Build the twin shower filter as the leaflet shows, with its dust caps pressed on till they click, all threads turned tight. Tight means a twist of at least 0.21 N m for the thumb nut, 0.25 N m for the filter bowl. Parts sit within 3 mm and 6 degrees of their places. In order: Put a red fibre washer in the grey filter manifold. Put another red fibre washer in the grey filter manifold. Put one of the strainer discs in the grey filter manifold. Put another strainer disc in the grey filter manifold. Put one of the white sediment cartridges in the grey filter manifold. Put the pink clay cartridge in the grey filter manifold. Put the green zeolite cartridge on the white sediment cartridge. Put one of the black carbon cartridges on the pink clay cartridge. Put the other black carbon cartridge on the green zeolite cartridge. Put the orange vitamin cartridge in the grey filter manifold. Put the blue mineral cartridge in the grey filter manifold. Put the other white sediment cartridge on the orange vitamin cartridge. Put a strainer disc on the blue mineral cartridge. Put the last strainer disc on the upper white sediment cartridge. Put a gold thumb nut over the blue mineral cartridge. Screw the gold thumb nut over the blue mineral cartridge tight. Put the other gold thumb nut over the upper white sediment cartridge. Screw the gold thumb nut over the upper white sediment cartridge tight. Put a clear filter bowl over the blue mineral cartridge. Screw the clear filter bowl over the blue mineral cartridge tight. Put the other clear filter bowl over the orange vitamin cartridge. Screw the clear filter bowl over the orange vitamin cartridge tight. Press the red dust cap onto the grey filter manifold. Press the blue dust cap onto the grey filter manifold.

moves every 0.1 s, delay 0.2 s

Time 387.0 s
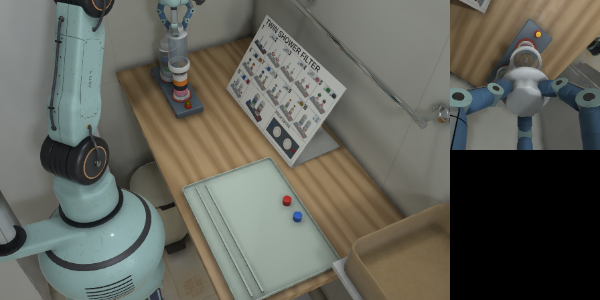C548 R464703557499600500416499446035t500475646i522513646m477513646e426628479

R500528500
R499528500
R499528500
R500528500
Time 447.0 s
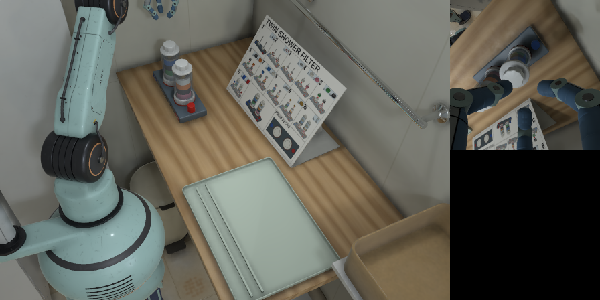C548 R449706584502600494570503571034t500475647i521513646m478512647e427650506

R483502452503500501500
R486515459502500501500
R489522468501499501500
R494522481
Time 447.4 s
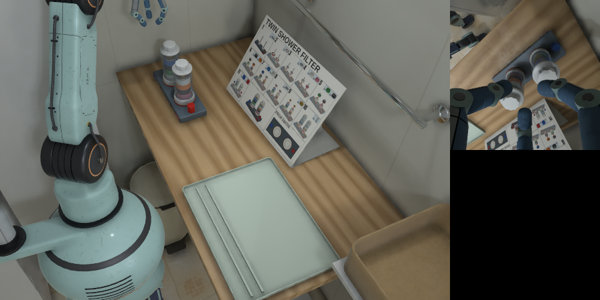C548 R441703563501600500570499572034t500475647i521513646m478512647e418627480

R497516490
R499509496
hold
hold
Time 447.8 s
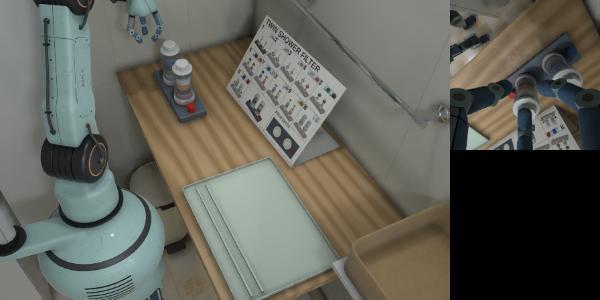C548 R440710557500600500569500572034t500475647i521513646m478512647e417625476

hold
hold
hold
hold
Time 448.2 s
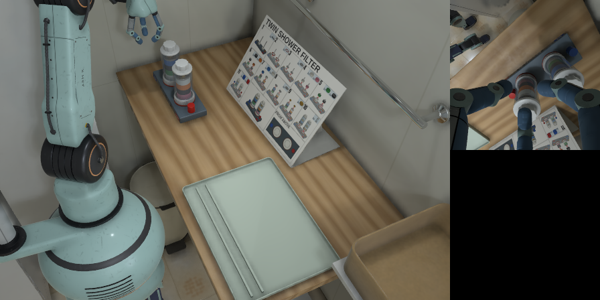C548 R440710557500600500569500572034t500475647i521513646m478512647e417625476

hold
hold
hold
hold
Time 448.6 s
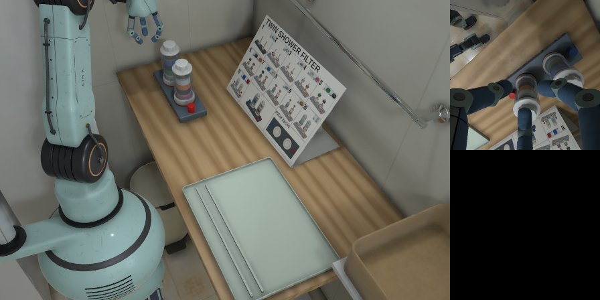C548 R440710557500600500569500572034t500475647i521513646m478512647e417625476

done
